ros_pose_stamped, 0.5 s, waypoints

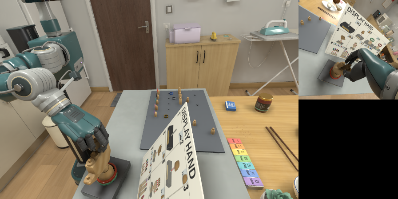R 327 -536 175, 0 0 -100, 90 -43 0, 24, tips 15 28 124, 24 66 126, 6 67 125, -10 40 63, -21 38 57. Base. Camera 498 -838 513, -1 83 -55, 100 -5 -9
pose: {position: {x: 0.3274, y: -0.5357, z: 0.1749}, orientation: {x: -0.845, y: -0.534, z: -0.003, w: 0.001}}
gripper: {position: 0.0238}
thumb: {thumb_x: 0.0146, thumb_y: 0.0277, thumb_z: 0.1239}
index: {index_x: 0.0236, index_y: 0.0664, index_z: 0.1256}
middle: {middle_x: 0.0059, middle_y: 0.0665, middle_z: 0.1252}
ring: {ring_x: -0.0096, ring_y: 0.0399, ring_z: 0.0629}
little: {little_x: -0.0214, little_y: 0.0384, little_z: 0.0566}
base: {forward: 0.0000, left: 0.0000, turn_left: 0.000}

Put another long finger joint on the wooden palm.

pose: {position: {x: 0.3292, y: -0.5336, z: 0.1980}, orientation: {x: -0.845, y: -0.534, z: -0.003, w: 0.001}}
gripper: {position: 0.0256}
thumb: {thumb_x: 0.0147, thumb_y: 0.0271, thumb_z: 0.1244}
index: {index_x: 0.0236, index_y: 0.0674, index_z: 0.1256}
middle: {middle_x: 0.0059, middle_y: 0.0675, middle_z: 0.1252}
ring: {ring_x: -0.0096, ring_y: 0.0404, ring_z: 0.0662}
little: {little_x: -0.0210, little_y: 0.0389, little_z: 0.0586}
base: {forward: -0.0001, left: 0.0002, turn_left: 0.000}
